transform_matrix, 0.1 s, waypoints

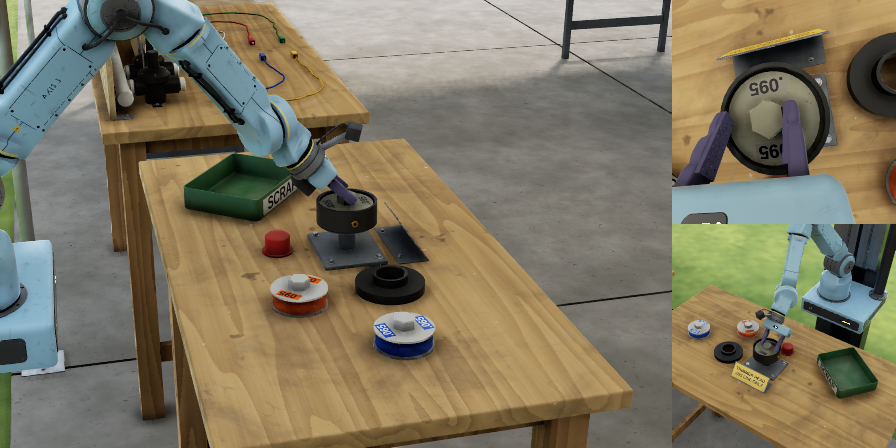R 679 7 107, 70 1 -71, 1 -100 -1, 50. Camera 250 -1675 837, 21 89 -41, 97 -24 0
matrix: 0.710 0.007 0.704 0.679 0.001 -1.000 0.009 0.007 0.704 -0.006 -0.710 0.107; gripper: 0.050

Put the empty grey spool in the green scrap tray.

matrix: 0.710 0.008 0.704 0.679 0.001 -1.000 0.010 0.008 0.704 -0.007 -0.710 0.107; gripper: 0.010
